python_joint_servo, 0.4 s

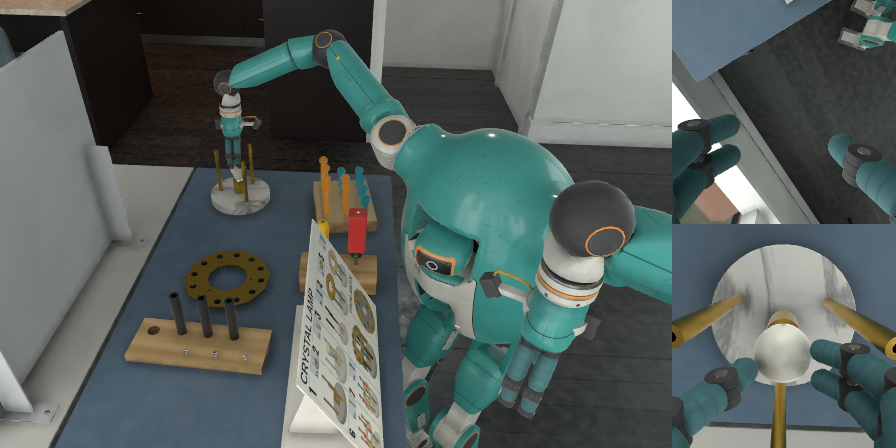R joints 71 125 -97 78 126 -66 -95, 205 -733 142, -1 0 -100, 58 81 0, 35, tips 0 -26 145, 12 26 146, -12 26 146. L joints 127 92 -76 97 -63 115 -125, 399 356 413, 1 0 -100, -96 -29 -1, 60, tips 0 39 145, 12 -38 146, -12 -38 146. Torso joints 457. Base. Camera 829 515 933, -50 -62 -60, -79 62 2
right.servo_j([1.235, 2.180, -1.692, 1.360, 2.203, -1.144, -1.657])
right.gripper.move(0.035)
right.move_thumb(0.000, -0.026, 0.145)
right.move_index(0.012, 0.026, 0.146)
right.move_middle(-0.012, 0.026, 0.146)
left.servo_j([2.211, 1.602, -1.327, 1.690, -1.095, 2.001, -2.178])
left.gripper.move(0.060)
left.move_thumb(0.000, 0.039, 0.145)
left.move_index(0.012, -0.038, 0.146)
left.move_middle(-0.012, -0.038, 0.146)
torso.move(0.457)
base.move(0.000, 0.000, 0.000)

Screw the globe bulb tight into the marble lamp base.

right.servo_j([1.312, 2.185, -1.736, 1.363, 2.164, -1.159, -2.546])
right.gripper.move(0.036)
right.move_thumb(0.000, -0.027, 0.145)
right.move_index(0.012, 0.025, 0.146)
right.move_middle(-0.012, 0.026, 0.147)
